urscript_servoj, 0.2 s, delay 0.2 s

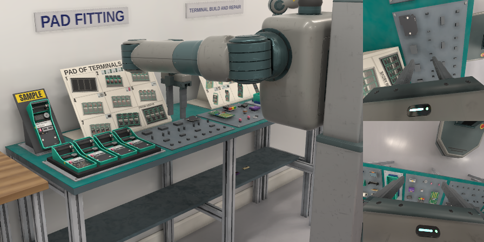R joints -20 120 18 126 -70 70 -138, 438 -415 214, 0 0 -100, 0 100 0, 128. L joints 86 5 -92 74 -93 87 -22, 649 -56 62, -1 1 -100, -100 2 1, 61. Torso joints 620. Base. Camera -617 1140 572, 69 -66 -30, -70 -72 -1
servoj([-0.3552, 2.0886, 0.3158, 2.1999, -1.2154, 1.2277, -2.4002]) # right
rq_move(0) # right
servoj([1.4943, 0.0920, -1.6096, 1.2966, -1.6245, 1.5136, -0.3805]) # left
rq_move(133) # left
set_torso([0.620])
set_base([0.000, 0.000, 0.0000])

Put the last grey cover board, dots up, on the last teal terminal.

servoj([-0.3550, 2.0889, 0.3166, 2.2006, -1.2144, 1.2272, -2.3995]) # right
servoj([1.4693, -0.2030, -1.6143, 0.8728, -1.6384, 1.4839, -0.5155]) # left
set_base([0.000, 0.000, -0.0005])
